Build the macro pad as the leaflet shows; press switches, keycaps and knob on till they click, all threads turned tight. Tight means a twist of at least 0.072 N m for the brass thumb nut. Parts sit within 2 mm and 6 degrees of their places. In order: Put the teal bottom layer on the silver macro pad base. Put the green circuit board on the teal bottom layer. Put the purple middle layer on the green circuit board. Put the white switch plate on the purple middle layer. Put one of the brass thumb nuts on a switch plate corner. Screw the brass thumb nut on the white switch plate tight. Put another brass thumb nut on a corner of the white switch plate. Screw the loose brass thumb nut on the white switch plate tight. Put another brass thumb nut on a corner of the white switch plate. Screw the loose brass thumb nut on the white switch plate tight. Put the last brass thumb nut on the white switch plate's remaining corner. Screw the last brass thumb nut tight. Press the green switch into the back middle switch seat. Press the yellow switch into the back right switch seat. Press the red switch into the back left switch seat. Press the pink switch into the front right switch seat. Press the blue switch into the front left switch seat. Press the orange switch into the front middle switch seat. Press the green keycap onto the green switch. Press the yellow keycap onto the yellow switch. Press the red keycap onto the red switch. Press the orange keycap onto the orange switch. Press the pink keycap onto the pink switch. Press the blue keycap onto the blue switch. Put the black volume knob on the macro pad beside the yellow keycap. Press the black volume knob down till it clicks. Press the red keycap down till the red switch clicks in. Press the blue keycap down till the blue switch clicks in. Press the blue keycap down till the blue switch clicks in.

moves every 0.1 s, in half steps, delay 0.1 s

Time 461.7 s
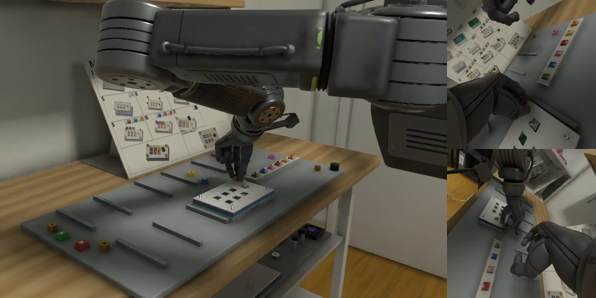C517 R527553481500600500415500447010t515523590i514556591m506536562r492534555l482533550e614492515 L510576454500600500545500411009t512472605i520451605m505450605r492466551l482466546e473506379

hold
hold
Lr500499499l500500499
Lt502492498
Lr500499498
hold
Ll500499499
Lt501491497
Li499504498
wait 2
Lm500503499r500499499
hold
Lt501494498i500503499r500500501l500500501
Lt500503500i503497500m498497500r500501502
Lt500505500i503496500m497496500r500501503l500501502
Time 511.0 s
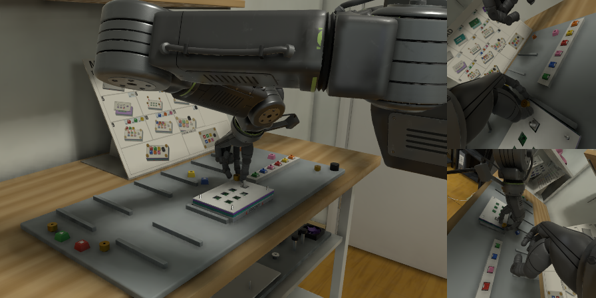C517 R527553481500600500415500447010t515523590i514556591m506536562r492534555l482533550e614492515 L510576454500600500545500411016t517477604i521447605m500449605r492465553l482466547e473507378

Lt497487497i497509498m504507498
Lt495491498i498508498m503503499
hold
Li500508498m501502499
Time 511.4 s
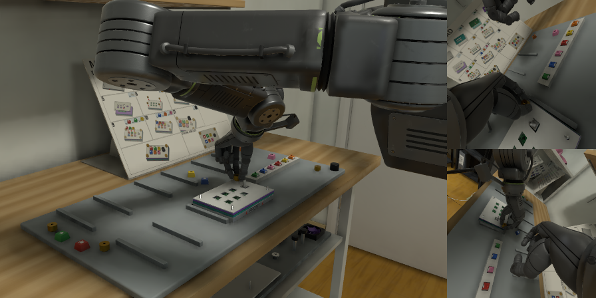C517 R527553481500600500415500447010t515523590i514556591m506536562r492534555l482533550e614492515 L509576454500600500545500411007t516472604i518450605m503454605r492465553l482466547e473507378

Lt495491497m502502499
Li501509498
Lt494490497m503501499
Li500509498
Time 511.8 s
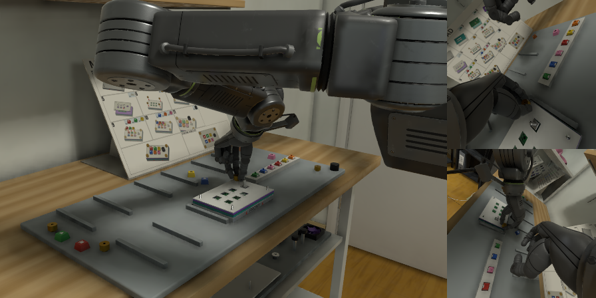C517 R526553480500600500415500447010t515523590i514556591m506536562r492534555l482533550e614492515 L509576454500600500545500411008t516472605i519451606m504453605r492465553l482466547e473507378

Li499509498
hold
L502500498t498492498i499505498m501502498
Lt497499499i502501499m500498499
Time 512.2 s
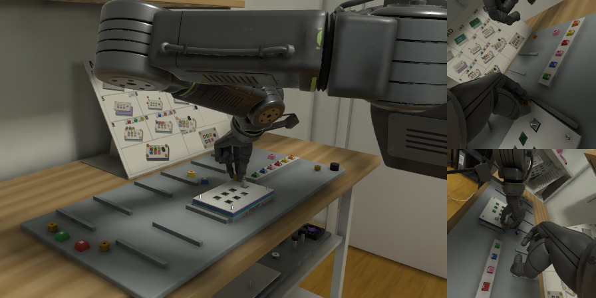C517 R527553480500600500415500447010t515523590i514556591m506536562r492534555l482533550e614492515 L509576454500600500545501411008t512472605i522454606m507451605r492465553l482466547e473507378

Lt496504500i504499500m499494500
Lt497505500i504498500
Lt499504500i502498500m498497501
Lt502502500i500497500m498500500
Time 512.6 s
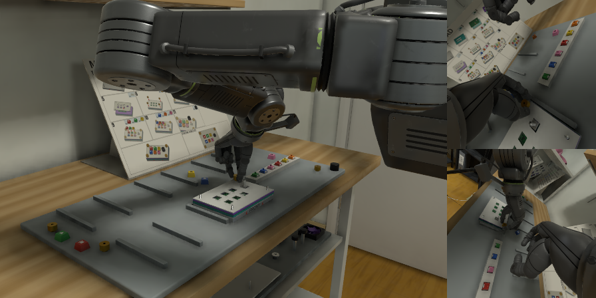C517 R527553481500600500415500448010t515523590i514556591m506536562r492534555l482533550e614492515 L509576454500600500545500411011t510474605i525453606m506447605r492465553l482466547e473507378

Lt503501500i499497500m497501500
Lt499500500i500501500m501500500
Lt501500500i498496500m501499500r500500501
Lt501500500i495494500m502498500r500500502l500500501
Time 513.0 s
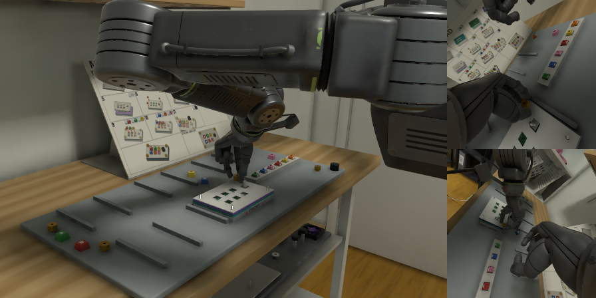C517 R527553481500600500415500448010t515523590i514556591m506536562r492534555l482533550e614492515 L509576454500600500545500411017t511477605i525450606m504446605r492465553l482466547e473507378

Li496492500
Li497496500l500500501
Lt501494500i498506500m500505500r500501501l501501502
Li499506500
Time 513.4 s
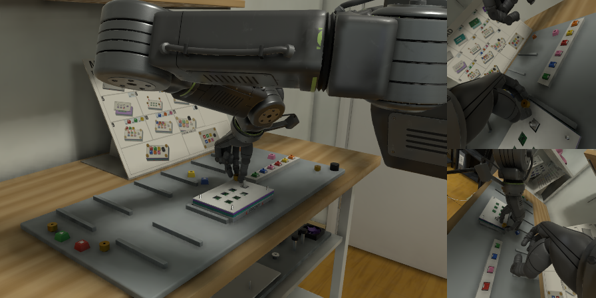C517 R527553481500600500415500447010t515523590i514556591m506536562r492534555l482533550e614492515 L509576454500600500545500411021t512477605i521444606m506444605r492465555l482466548e473507378

Lt500494500i499507500
Lt500498500i500507500m500505500
Lt500500499m500505500
Lt500497499i500503499m500501500
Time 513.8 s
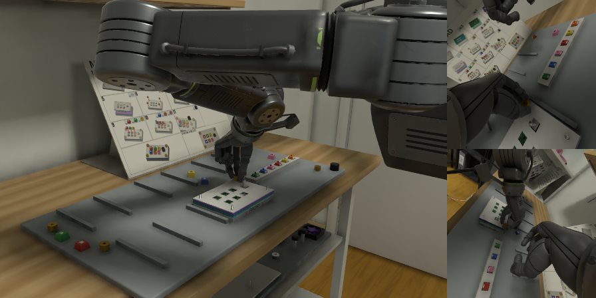C517 R527553481500600500415500447010t515523590i514556591m506536562r492534555l482533550e614492515 L509576454500600500545500411011t512473605i520451606m506449605r492466555l482467550e473507378

Lt501491498i499503498m500501499r500500499l500500499
Lt501487497i498504498m499503498r500500497l500500498
hold
Li499506498l501500498
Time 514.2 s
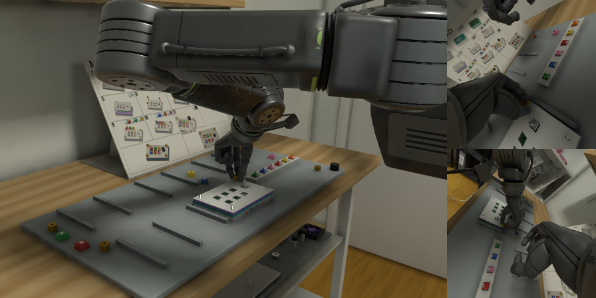C517 R527553481500600500415500447010t515523590i514556591m506536562r492534555l482533550e614492515 L509576454500600500545500411009t512472605i520452606m505450605r492466554l482467549e473507378

Lm500504498r500500498l501500498
Lr500500498
hold
Li498506498r500500498l500500498
hold
hold
Lr499499498l500499498
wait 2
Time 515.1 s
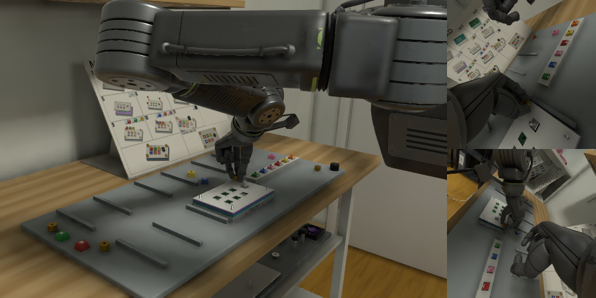C517 R527553481500600500415500447010t515523590i514556591m506536562r492534555l482533550e614492515 L510576454500600500545500411008t512472605i520452606m505451605r492466549l482466544e473507378

hold
Lr500499499l500499499
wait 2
Lt500494498i499503499m500503499r500501501l500501501
Lt500503500i503498500m498497500r500501502l500501502
Lt500505500i503497500m497496500r500501503
Lt502504500i502496500m496498500l501500502
Lt503502500i499496500m496500500r500500502
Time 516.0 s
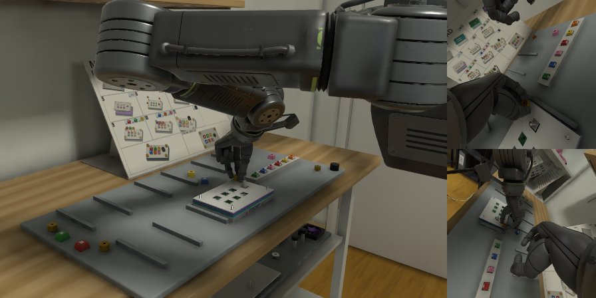C517 R527553481500600500415500447010t515523590i514556591m506536562r492534555l482533550e614492515 L509576454500600500545500411012t512474605i522451606m504449605r492466549l482466544e473507378

Lt505500500i497497500m497502500
Lt504498500m499503500r500500501l500500501
Lt502495500i497502500m500504500r500500501
Lt499490499i497506499m503506499
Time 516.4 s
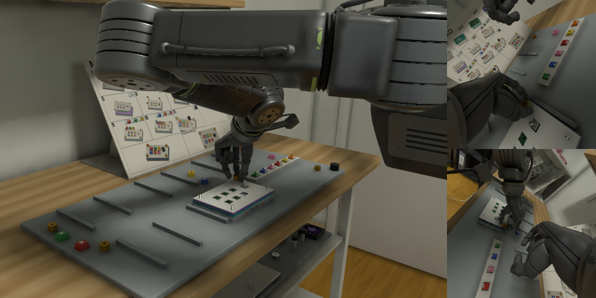C517 R527553481500600500415500447010t515523590i514556591m506536562r492534555l482533550e614492515 L509576454500600500545500411015t517476605i520447606m500450605r492466551l482466546e473507378

Lt497487497i497509498m504507498r500500501l500500501
Lt495490498i498509498m503504499
Lt495490497r500500501
Li500508498m502502499
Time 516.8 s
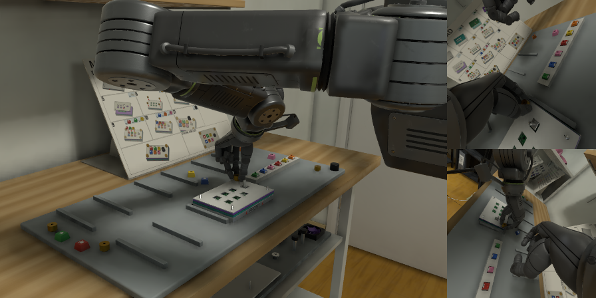C517 R527553481500600500415500448010t515523590i514556591m506536562r492534555l482533550e614492515 L510576454500600500545500411008t515472605i517450606m503453605r492466552l482466547e473507378

Li501509498
Lm502502498
Lt496489496m502502498
Li500509497m502502498
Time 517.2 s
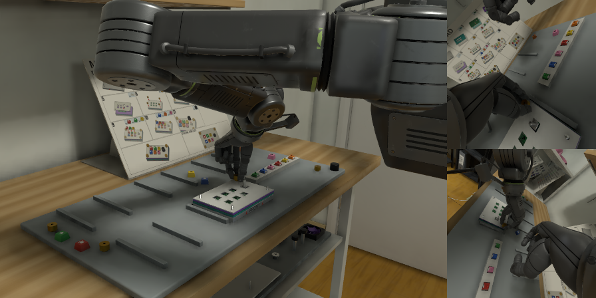C517 R527553481500600500415500447010t515523590i514556591m506536562r492534555l482533550e614492515 L509576454500600500545500411008t514472605i519451606m505452605r492466553l482466547e473507378

Lt496488496i500510497m502502498
hold
Lt496499500i501503500m501497500
Lt495502500i503501500m500495500
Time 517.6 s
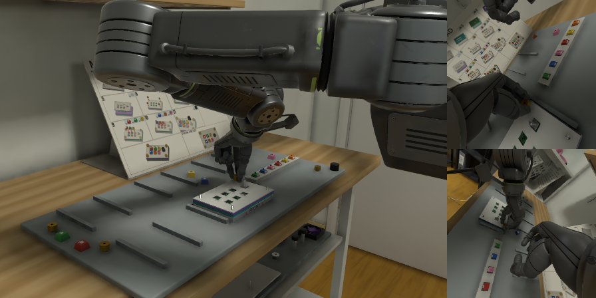C517 R526553480500600500415500447010t515523590i514556591m506536562r492534555l482533550e614492515 L509576454500600500545500411008t512472605i522453606m507451605r492466553l482466547e473507378

Lt495504500i504500499m499494500
Lt499503499i503498499m497496500r500500501
Lt504503500i500495500m495500501
Lt508501500i496493500m494504500
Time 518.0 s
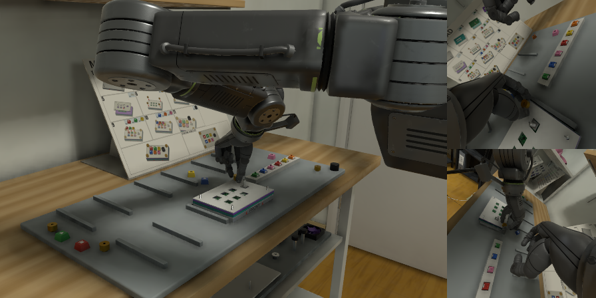C517 R527553481500600500415500448010t515523590i514556591m506536562r492534555l482533550e614492515 L510576454500600500545500411014t508475605i526453606m506445605r492466553l482466547e473507378

Lt509500500i494494500m495505500
Lt506497500i495498500m497505500
Lt501492499i496504499m501506499
Lt498488498i497508499m503507498
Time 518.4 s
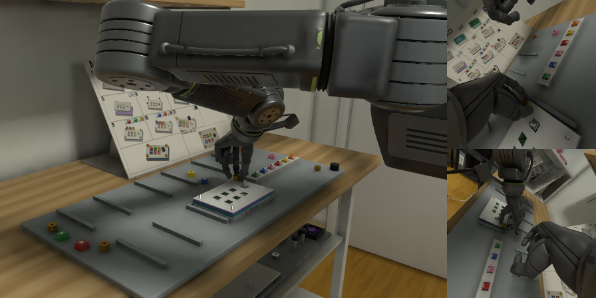C517 R527553481500600500415500448010t515523590i514556591m506536562r492534555l482533550e614492515 L509576454500600500545500411014t517475605i520447606m500451605r492466553l482466547e473507378

Lt498487497i497509498m504507497
Lt496490498i499508498m503503499
Lt495490497
Li501508498m501502499
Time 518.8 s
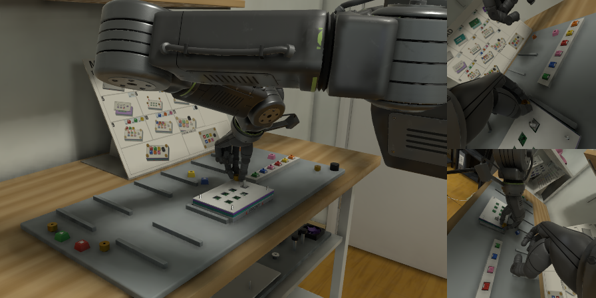C517 R527553481500600500415500448010t515523590i514556591m506536562r492534555l482533550e614492515 L509576454500600500545500411008t516472605i517450606m504453605r492466553l482466547e473507378

Li500509498m502502499
Lt496489497i500509498
Lt496488496m502502498
Li500510497m502502498
Lt496487496
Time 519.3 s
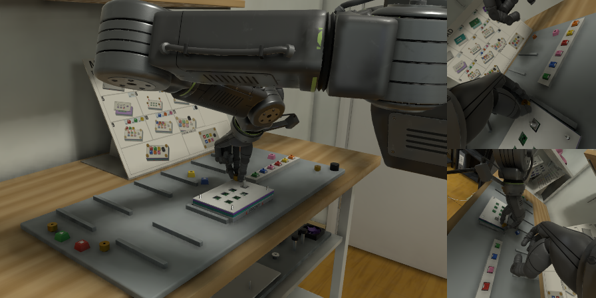C517 R527553481500600500415500447010t515523590i514556591m506536562r492534555l482533550e614492515 L509576454500600501545501411009t513472605i520451606m506452605r492466553l482466547e473507378

hold
Lt496501500i503502500m500496501
Lt496504500i504500500m499494500
hold
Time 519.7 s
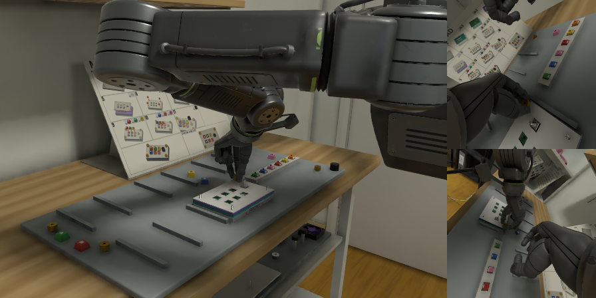C517 R526553480500600500415500447010t515523590i514556591m506536562r492534555l482533550e614492515 L509576454500600501545500411008t511472605i522453606m507450605r492466553l482466547e473507378

Lt502503500i501496500m496498500
Lt506502500i497494500m494502500
Lt509500500i495493500m494505500
Lt507498500i495496500m496505500
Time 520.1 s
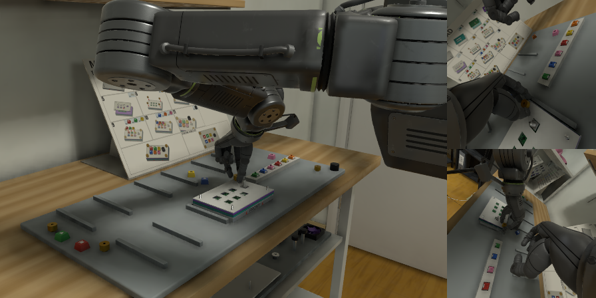C517 R527553481500600500415500448010t515523590i514556591m506536562r492534555l482533550e614492515 L509576454500600500545500411016t511476605i525451606m503446605r492466553l482466547e473507378

Lt503494499i496501499m500506499
Lt499489498i497507499m503507499
Lt498487497i497510498m504507498
Lt495490497i498509498m503504499
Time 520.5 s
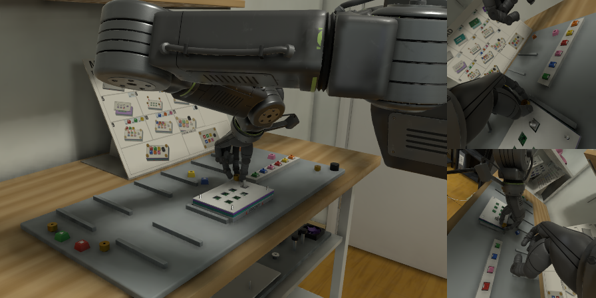C517 R527553481500600500415500448010t515523590i514556591m506536562r492534555l482533550e614492515 L510576454500600500545500411009t517473605i519449606m501453604r492466553l482466547e473507378

Lm502503499
Lt495490497i500508497m501502498
Lm501502499
Lt495489497i501509498m502502498
Lt495488497i501509498
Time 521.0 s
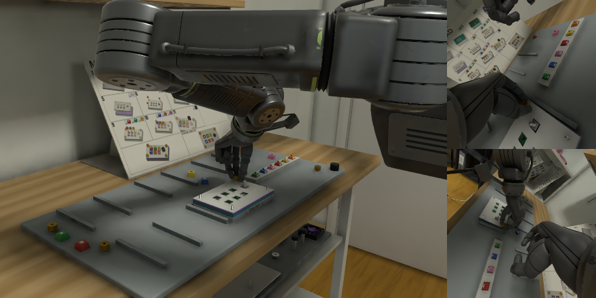C517 R527553481500600500415500447010t515523590i514556591m506536562r492534555l482533550e614492515 L509576454500600500545500411009t515473605i518451606m504453605r492466553l482466547e473507378

Li501510498m502502498
Lm502503498
Lt497488496i498509497
Lt497500499i501502499m501497500
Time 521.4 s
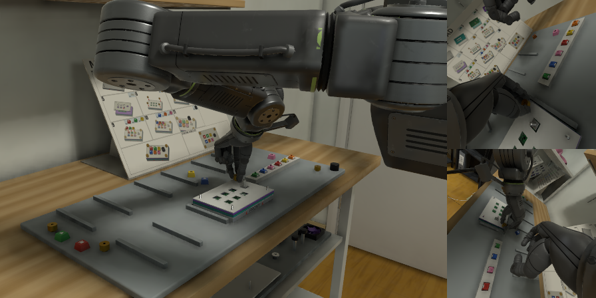C517 R526553481500600500415500447010t515523590i514556591m506536562r492534555l482533550e614492515 L509576454500600500545500411008t512472605i522453606m507451605r492466553l482466547e473507378

Lt496503499i504500499m499494500
Lt497503500
Lt500503500i502498500m497497500
Lt505502500i499495500m495501500
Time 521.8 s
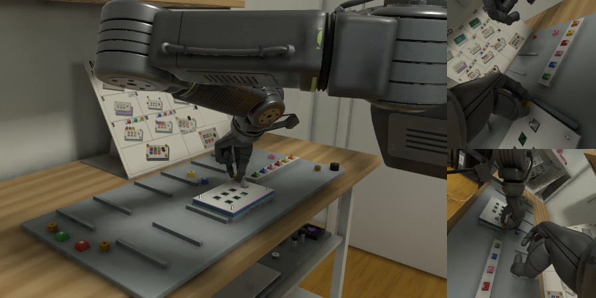C517 R527553481500600500415500447010t515523590i514556591m506536562r492534555l482533550e614492515 L510576454500600500545500411012t508474605i525454605m507446605r492466553l482466547e473507378

Lt508501500i496494500m493504500
Lt508500500i495494500m495505500
Lt504496500i495499500m498505500
Lt501491498i496504499m502506499
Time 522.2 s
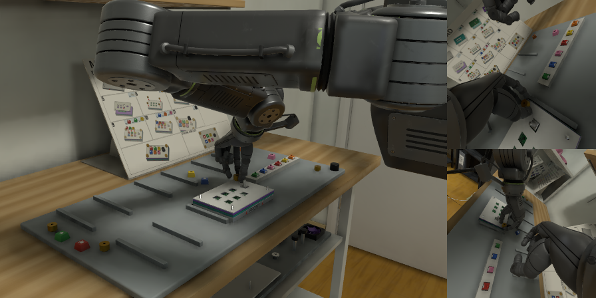C517 R527553481500600500415500448010t515523590i514556591m506536562r492534555l482533550e614492515 L509576454500600500545500411016t515476605i522448605m500449605r492466553l482466547e473507378

Lt498487497i497509498m504507498
Lt495489498i498509498m503505499
hold
Li499508498m501503499
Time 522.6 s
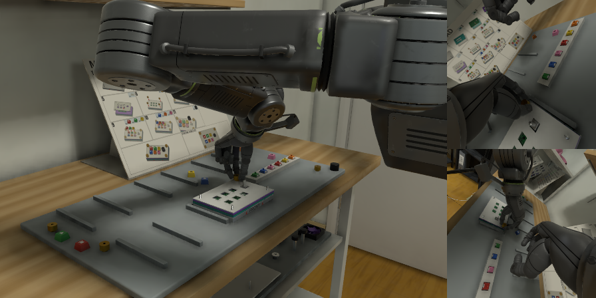C517 R527553481500600500415500448010t515523590i514556591m506536562r492534555l482533550e614492515 L510576454500600500545500411008t516472605i518450605m503453605r492466553l482466547e473507378

Lt496489497i500508498m502503499
Li501509498m502502498
Lt496488496m502502498
Lt495488496i500509498m502502498
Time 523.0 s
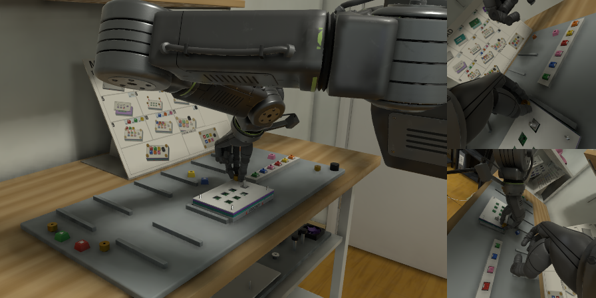C517 R527553481500600500415500447010t515523590i514556591m506536562r492534555l482533550e614492515 L509576454500600500545500411009t515472606i519451606m505452605r492466553l482466547e473507378

Li499509497m502503498
Lm502503498
Lt495499499i501503499m502498500
Lt496501500i504501500m500496501
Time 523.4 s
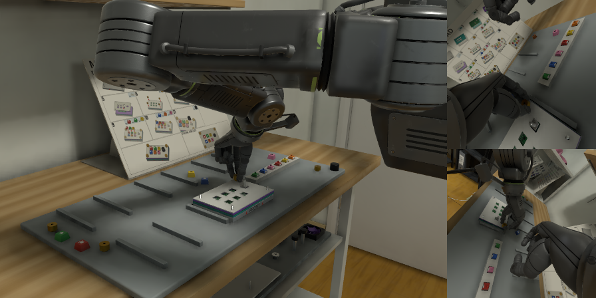C517 R527553481500600500415500447010t515523590i514556591m506536562r492534555l482533550e614492515 L509576454500600500545500411008t511472605i521453606m508451605r492466553l482466547e473507378

Lt496503500i505500500m499494501
Lt499503500i503499500m497496500
Lt503503500i500496500m495499500
Lt507501500i496494500m494503500
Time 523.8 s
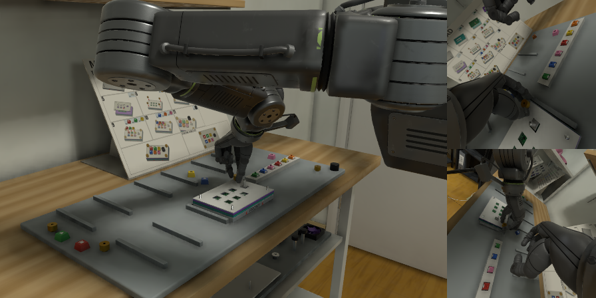C517 R527553481500600500415500447010t515523590i514556591m506536562r492534555l482533550e614492515 L509576454500600500545500411014t508475605i526453606m506445605r492466553l482466547e473507378

Lt509500500i495494500m494505500
Lt506498499i495497499m497505499
Lt502494499i496502499m500506499
Lt499489498i497507499m503507498
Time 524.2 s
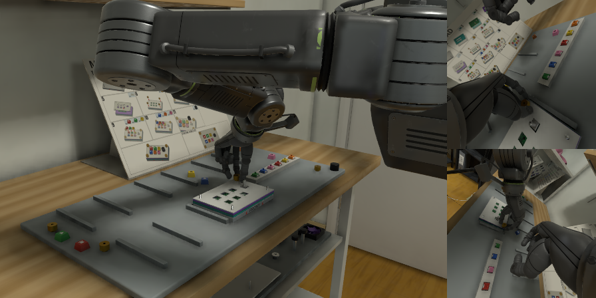C517 R527553481500600500415500447010t515523590i514556591m506536562r492534555l482533550e614492515 L509576454500600500545500411014t516475605i520447605m500450605r492466553l482466547e473507378

Lt498487498i497509499m504507498
Lt496490498i498508498m503503499
hold
Lt495490497i500508498m502502499
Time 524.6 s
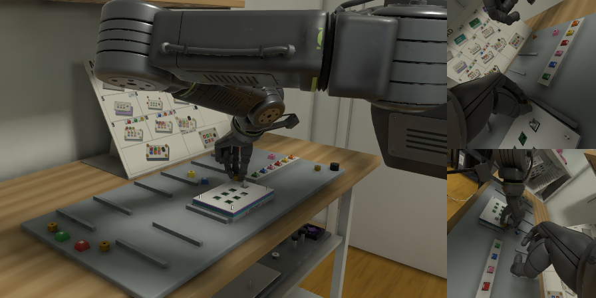C517 R527553481500600500415500447010t515523590i514556591m506536562r492534555l482533550e614492515 L509576454500600500545500411008t516472605i517450606m503454605r492466553l482466547e473507378

Li501509498
Lm502502499
Lt495489496i501510497m502501498
Lt494488496m502501498
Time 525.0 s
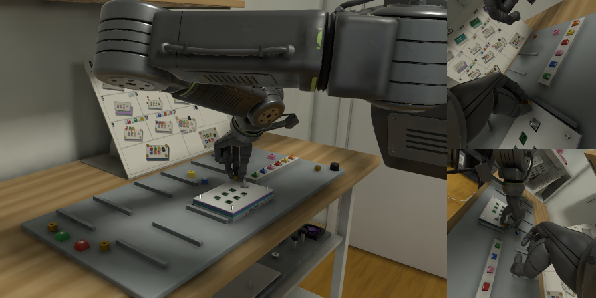C517 R526553480500600500415500447010t515523590i514556591m506536562r492534555l482533550e614492515 L509576454500600500545500411008t516472605i519450606m505453605r492466553l482466547e473507378

Li499510497m502501498
Li498510497m502502499
Lt500492498i499507498m501501499
L504498499500502500500t499499499i502504499m500497500
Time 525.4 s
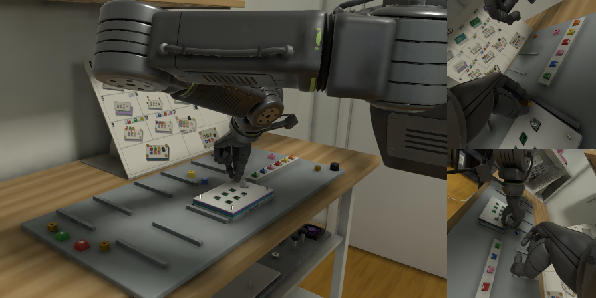C517 R526553480500600500415500447010t515523590i514556591m506536562r492534555l482533550e614492515 L509576454500600501545501411008t510472605i522452606m507452604r492466553l482466547e473507378

Lt498504500i504501500m499493501
hold
Lt500503500i502498500m498497501
Lt503502500i500497500m497500500
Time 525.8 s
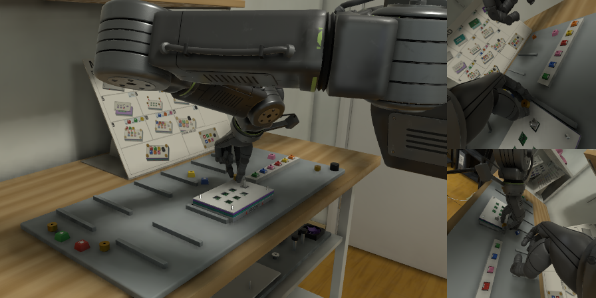C517 R527553481500600500415500448010t515523590i514556591m506536562r492534555l482533550e614492515 L509576454500600500544500410013t508475605i526453606m507445605r492466553l482466547e473507378

L500500498t504501500i498496500m496502500
Lt499500500i500501500m501500500
Lt500501500i498497500m501499500
Lt502501500i497493500m502498500r500500502l500500501
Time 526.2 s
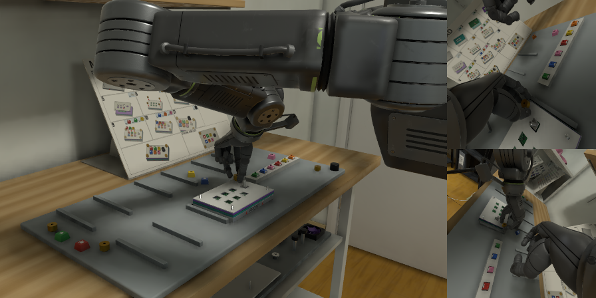C517 R527553481500600500415500448010t515523590i514556591m506536562r492534555l482533550e614492515 L509576454500600500544500410015t510476605i525451606m504446605r492466553l482466547e473507378

Li496493500
Ll500500501
Lt501497499i498503499m500501500l500501502
Lt500493500i499508499m500505500
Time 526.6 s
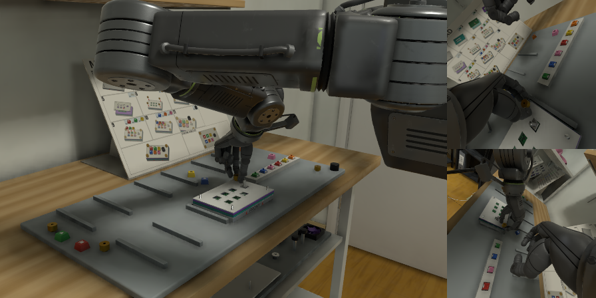C517 R527553481500600500415500447010t515523590i514556591m506536562r492534555l482533550e614492515 L509576454500600500544500410020t512477605i521444606m506444605r492466555l482466548e473507378

Lt500494500
Lt500495500i499506500m500505500
Lt500501500i499500500m500505500
Lt500501499m500505500
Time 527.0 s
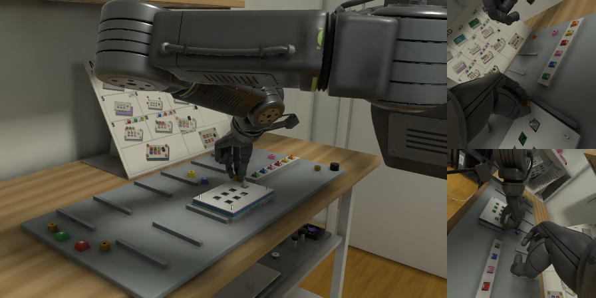C517 R527553481500600500415500447010t515523590i514556591m506536562r492534555l482533550e614492515 L509576454500600500544500410011t512473605i520450606m506450606r492466555l482467550e473507378

Lt500495499i500504499m500501499
Lt501489497i499506498m500502498r500500499l501500499
Lr500500497l501500498
hold
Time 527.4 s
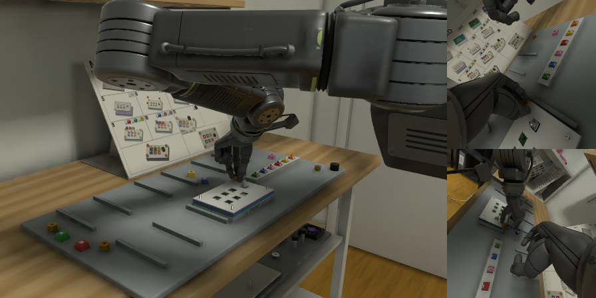C517 R527553481500600500415500447010t515523590i514556591m506536562r492534555l482533550e614492515 L509576454500600500544500410010t512473605i520451606m506451605r492466555l482467549e473507378

Ll500500498
Lm499503499r500500498l500500498
Lr500500498
hold
Lr500499498l500499498
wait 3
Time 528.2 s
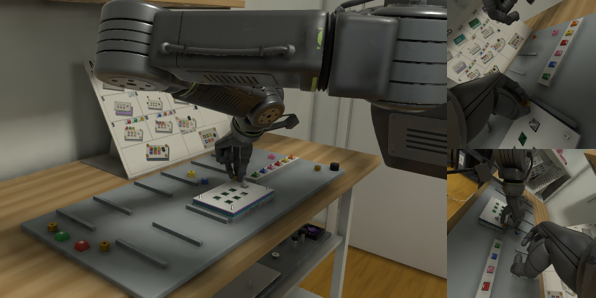C517 R527553481500600500415500448010t515523590i514556591m506536562r492534555l482533550e614492515 L509576454500600500544500410009t512472605i520451606m505451605r492465550l482466545e473507378

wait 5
Lt501493498i499504499r500500501l500500501
Lt500502500i502498500m498498500r500500502
Lt500505500i503496500m497496500l500500502
Lt501504500i502496500m497497500r500500502
Lt502503500i500497500m497499500r500500502l500501502
Lt503501500i498498500m497502500
